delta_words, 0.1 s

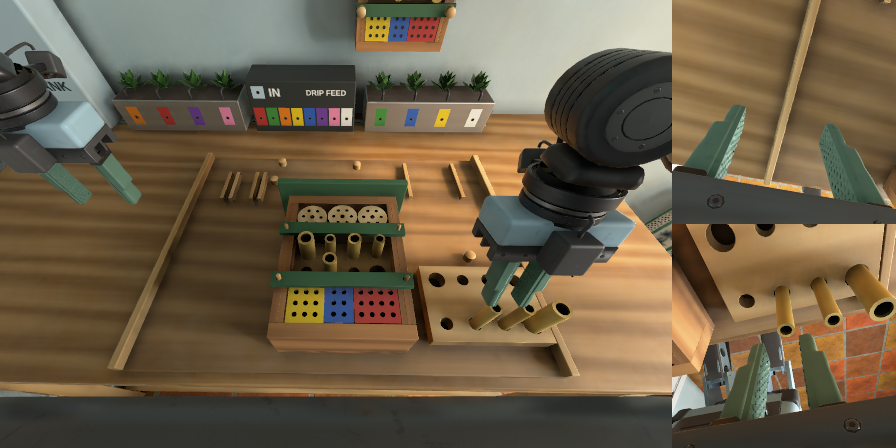R 202 304 127, -1 96 -29, 100 0 -1, 26. L -319 272 258, 1 100 1, 100 -1 -1, 61. Base. Head 0 53. Camera 437, 0 80 60, 100 0 0

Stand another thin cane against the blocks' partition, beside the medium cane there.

R right 3 down 3 near 1 tipaway 0 L left 1 B500500500
